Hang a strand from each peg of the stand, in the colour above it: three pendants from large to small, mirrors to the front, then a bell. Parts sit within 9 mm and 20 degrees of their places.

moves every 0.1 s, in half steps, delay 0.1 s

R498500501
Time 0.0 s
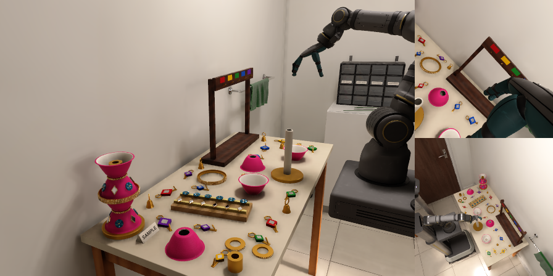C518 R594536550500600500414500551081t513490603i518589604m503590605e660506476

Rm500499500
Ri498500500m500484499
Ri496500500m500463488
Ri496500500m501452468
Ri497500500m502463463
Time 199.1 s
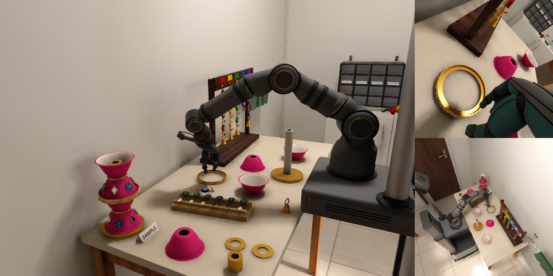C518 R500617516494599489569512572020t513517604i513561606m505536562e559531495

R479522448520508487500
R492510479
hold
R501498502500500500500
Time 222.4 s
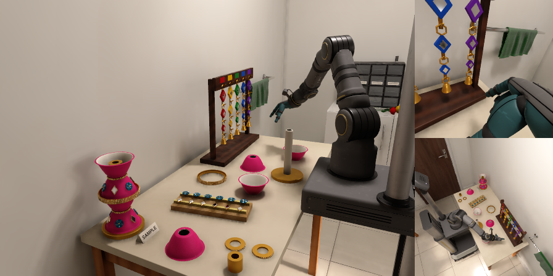C518 R577593612443582496494501600061t513489603i513589604m506536562e609513523

done
